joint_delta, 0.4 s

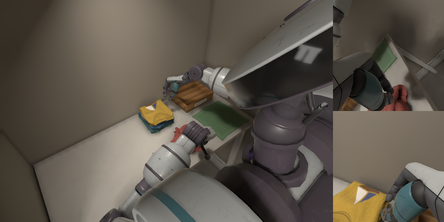R joints 45 49 -32 86 68 -49 17, 779 -344 907, 3 41 -91, 100 5 6, 7, tips 21 38 154, 23 78 155, 9 54 93. L joints 45 12 -73 115 22 -70 -13, 418 -263 867, 37 -1 -93, -1 100 -2, 0, tips 19 -49 152, 27 -65 156, 9 -54 89. Torso joints 539. Base. Camera 1 269 1701, 58 -45 -68, -62 -78 -2

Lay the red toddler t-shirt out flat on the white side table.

R500500500500500500500501t500500500i500500500m500500500 L513498496478549521470516t501519500i499480501m500500504 B500500500
